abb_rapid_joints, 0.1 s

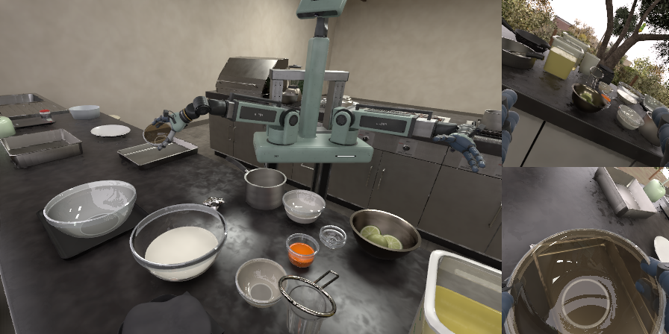R joints 64 101 10 -36 -56 89, 201 -749 154, -14 -82 -56, -77 -27 58, 111, tips 0 -69 146, 12 61 147, -12 58 148. L joints 46 92 51 86 -92 28, 545 331 208, 69 -72 -7, -63 -64 43, 126, tips 0 75 145, 12 -74 147, -12 -74 147. Torso joints 577. Camera 1262 -418 492, -90 7 -42, 6 100 3
T_ROB_R: MoveAbsJ [64.0,101.3,10.2,-35.5,-56.5,88.6], vmax, fine, tool0;
T_ROB_R: g_MoveTo 111.3;
T_ROB_R: Set_thumb [0.0,-68.6,145.7];
T_ROB_R: Set_index [11.5,61.5,147.2];
T_ROB_R: Set_middle [-11.5,58.2,147.8];
T_ROB_L: MoveAbsJ [45.9,92.3,50.8,86.1,-92.4,27.9], vmax, fine, tool0;
T_ROB_L: g_MoveTo 126.1;
T_ROB_L: Set_thumb [0.0,75.2,145.4];
T_ROB_L: Set_index [11.5,-74.1,146.5];
T_ROB_L: Set_middle [-11.5,-74.1,146.5];
Set_torso [577.2];

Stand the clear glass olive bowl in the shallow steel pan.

T_ROB_R: MoveAbsJ [74.3,100.4,11.3,-24.0,-50.6,87.4], vmax, fine, tool0;
T_ROB_R: g_MoveTo 96.2;
T_ROB_R: Set_thumb [0.0,-40.9,150.9];
T_ROB_R: Set_index [11.5,22.9,147.0];
T_ROB_R: Set_middle [-11.5,27.2,147.3];
